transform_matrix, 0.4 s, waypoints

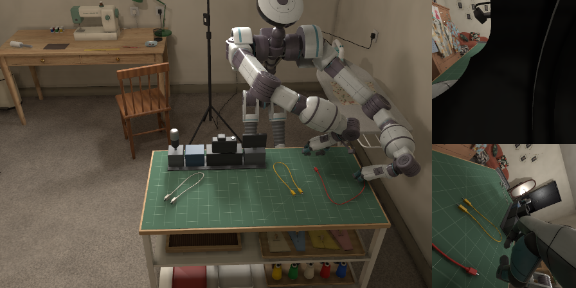R 571 120 110, -46 -7 -89, -1 -100 8, 10, tips 24 37 133, 26 79 135, 9 55 93. L 674 351 25, -56 -7 -83, -12 99 0, 0, tips 24 -43 133, 27 -70 136, 9 -56 78. Base. Camera 2135 -477 1319, -81 6 -58, 8 100 -1
right matrix: 0.890 -0.006 -0.456 0.571 -0.041 -0.997 -0.066 0.120 -0.454 0.078 -0.888 0.110; gripper: 0.010; thumb: 0.024 0.037 0.133; index: 0.026 0.079 0.135; middle: 0.009 0.055 0.093
left matrix: -0.820 -0.124 -0.558 0.674 -0.101 0.992 -0.072 0.351 0.563 -0.003 -0.826 0.025; gripper: 0.000; thumb: 0.024 -0.043 0.133; index: 0.027 -0.070 0.136; middle: 0.009 -0.056 0.078
base: 0.000 0.000 0.000

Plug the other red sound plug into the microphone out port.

right matrix: 0.894 -0.009 -0.449 0.573 -0.040 -0.997 -0.061 0.150 -0.447 0.072 -0.892 0.062
left matrix: -0.824 -0.120 -0.554 0.683 -0.102 0.993 -0.062 0.358 0.558 0.005 -0.830 0.025; thumb: 0.027 -0.064 0.122; index: 0.031 -0.050 0.123; middle: 0.009 -0.056 0.077
